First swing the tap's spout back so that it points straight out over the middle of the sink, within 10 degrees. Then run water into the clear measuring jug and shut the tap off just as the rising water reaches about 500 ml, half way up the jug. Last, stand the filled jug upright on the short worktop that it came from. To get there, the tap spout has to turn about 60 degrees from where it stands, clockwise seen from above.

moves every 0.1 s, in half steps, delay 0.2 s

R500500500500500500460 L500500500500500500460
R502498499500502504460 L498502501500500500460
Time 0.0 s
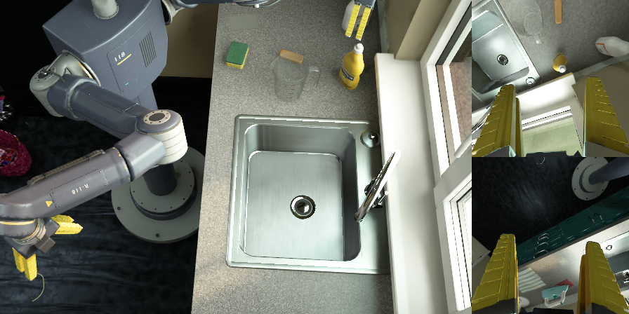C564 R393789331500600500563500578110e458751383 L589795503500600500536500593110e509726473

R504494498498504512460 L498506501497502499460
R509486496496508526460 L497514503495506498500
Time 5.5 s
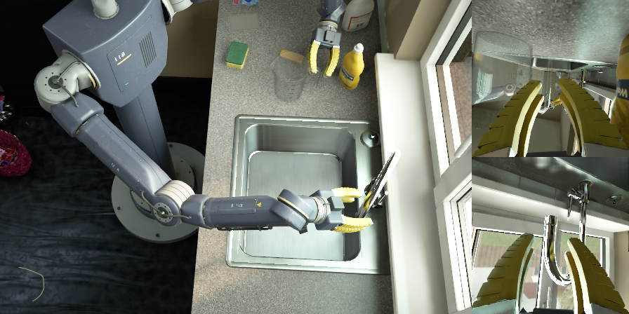C564 R582822365581555520477500597059e458825373 L569865503481538409597521489029e558764529

R504502500 L500500496
L500500500
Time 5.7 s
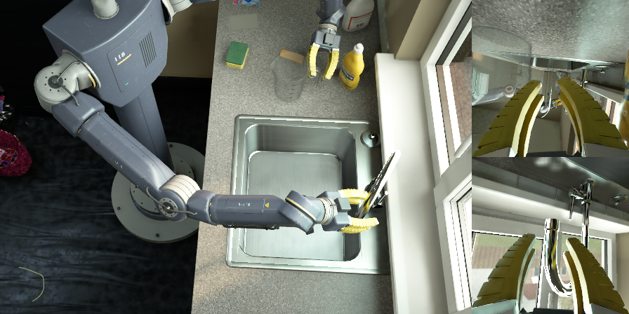C564 R586824366581555520477499597049e460824376 L569865500481538409597521489029e558764526

R500500500500500500474 L500500500500500500471
hold
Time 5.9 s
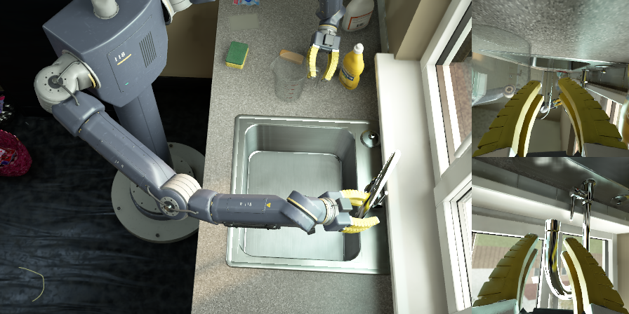C564 R586824366582555519477500597045e461824376 L569865500481538409597521489029e558765525

L500500500
R500500500
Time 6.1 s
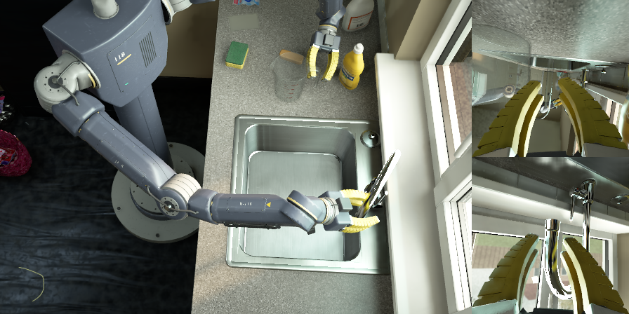C564 R586824366582555519477500597039e461824376 L569865500481538409597521489029e558765525

hold
hold
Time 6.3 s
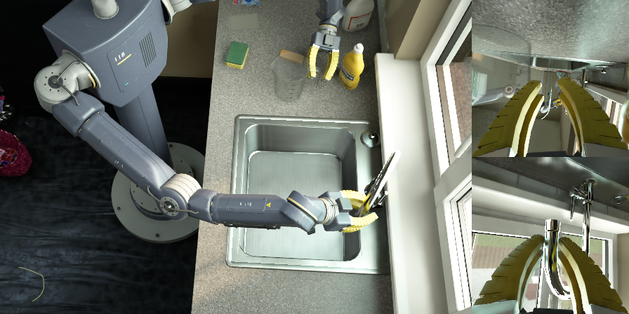C564 R586825366582555519477500597022e461824376 L569865500481538409597521489028e558765525

R500500500500500500497
hold
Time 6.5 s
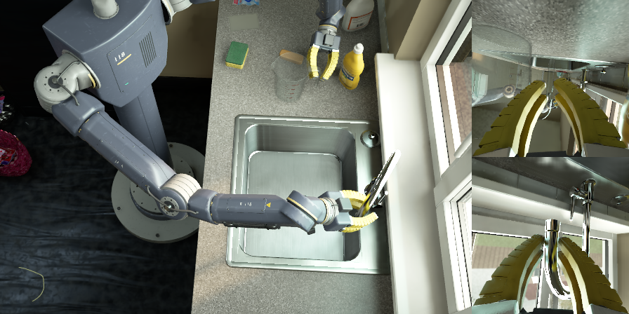C564 R586825366582555519477500597022e461824376 L569865500481538409597521489011e558765525

hold
hold
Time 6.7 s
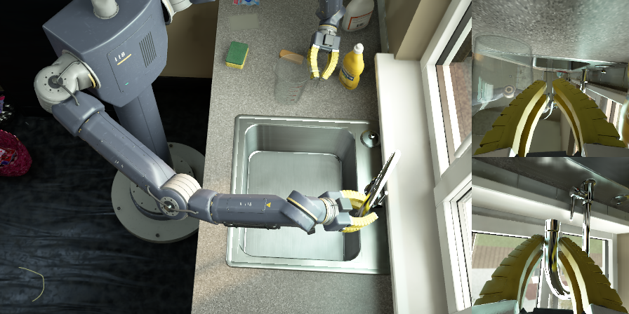C564 R586825366582555519477500597022e461824376 L569865500481538409597521489007e558765525

hold
hold
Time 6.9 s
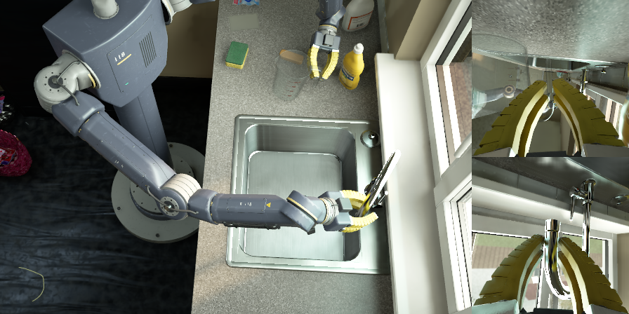C564 R586825366582555519477500597021e461824376 L569865500481538409597521489006e558765525

R492500508 L498490501499498503500e497496493
R479500518498498501500 L497480499499496503500e495488483
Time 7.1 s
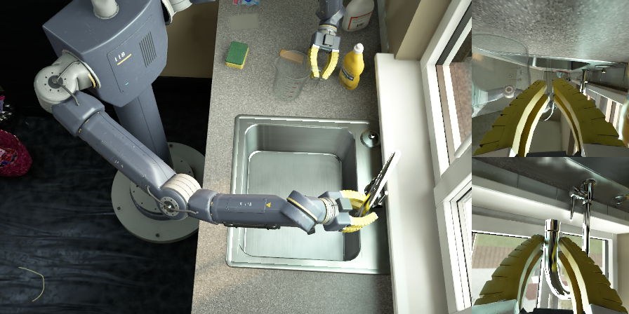C564 R586825366582555519477500597021e461824376 L569865500481538409597521489006e558765525

R460502535497498503500 L494466496501494502500e490478472
R449502548495498504500 L495458493501494502500e485474461
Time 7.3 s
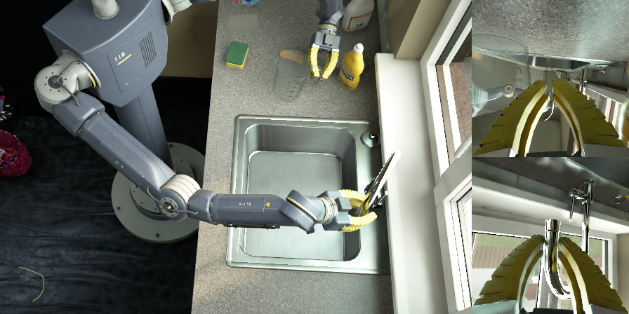C564 R585825367582555519477500597021e460825376 L569864500482537409597522490006e558764525

R443502560496496506500 L498460475498494501500e484480444
R446502567498496505500 L502472454498494501500e483490431
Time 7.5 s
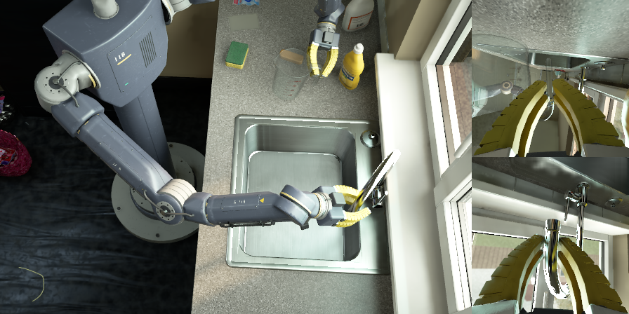C564 R581825370581556519477501597021e458828374 L568861499484538409597522492006e557762522

R450502572498496505500 L507486430498494501500e479508407
R456502576498496505500 L510496417499494503500e474526385
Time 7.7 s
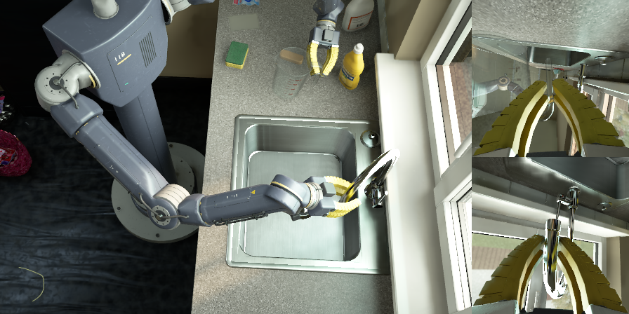C564 R575825377579558519476502597021e454832372 L568857496486538408597522494006e555759516

R464502579496494506500 L510504408499494503500e467536379
R472502582497494508500 L510506408500494500500
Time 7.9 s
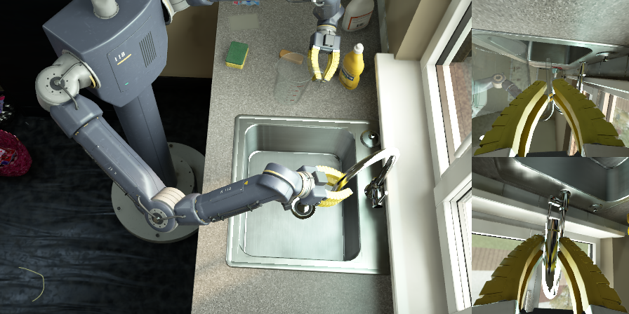C564 R570825385579559519475503597021e451835371 L569855489488537408597522496006e553760507

R480502585 L509504409500494500500
R487502580498496505500 L510504408500494500500
